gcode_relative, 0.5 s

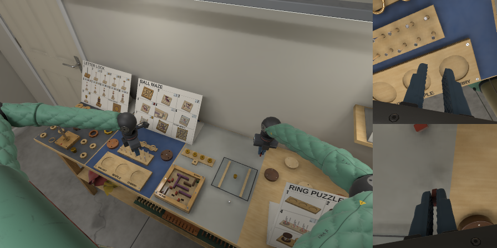R 908 -227 48, 0 0 -100, 28 -96 0, 7. L 565 326 142, 0 0 -100, -56 -83 0, 22. Base. Camera 148 -209 989, 59 34 -73, 47 -88 -4

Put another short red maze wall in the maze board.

T1 G91 G1 X-77.1 Y56.2 Z55.8 A-1.1 B0.5 C13.4 S0.0
T2 G91 G1 X-0.5 Y-0.1 Z0.3
